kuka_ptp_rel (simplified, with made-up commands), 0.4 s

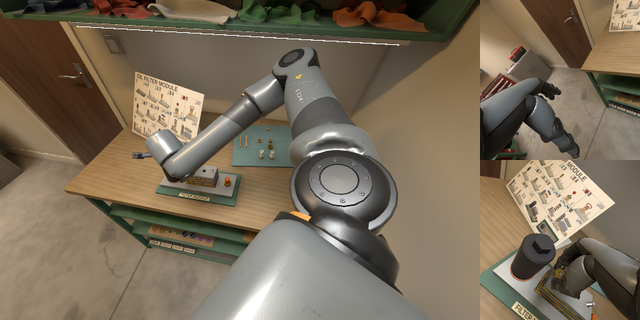R joints 78 72 -100 124 48 -84 132, 537 -246 117, 0 1 -100, 62 -79 0, 16, tips 17 30 123, 25 62 124, 6 63 124, -13 40 63. L joints 20 47 -7 128 39 -97 36, 541 272 255, 0 0 -100, -100 0 0, 96, tips 17 13 122, 29 -106 123, 6 -107 125, -18 -107 121. Torso joints 730. Base. Head -48 48. Camera 102 -59 623, 45 -50 -74, -74 -67 0

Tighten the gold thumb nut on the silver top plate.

R: PTP_REL {A1 -0.11, A2 -11.22, A3 7.20, A4 -14.37, A5 24.14, A6 -16.41, A7 28.00}
R: GRIP(0.3)
R: SET_thumb({thumb_x -0.4, thumb_y -1.6, thumb_z 0.9})
R: SET_index({index_x -0.1, index_y 0.2, index_z -0.2})
R: SET_middle({middle_x 0.0, middle_y -0.2, middle_z 0.1})
R: SET_ring({ring_x -0.1, ring_y 0.3, ring_z -3.1})
L: PTP_REL {A1 -0.25, A2 -0.01, A3 -0.02, A4 0.25, A5 -0.16, A6 0.07, A7 0.07}
SET_torso({t1 1.4})
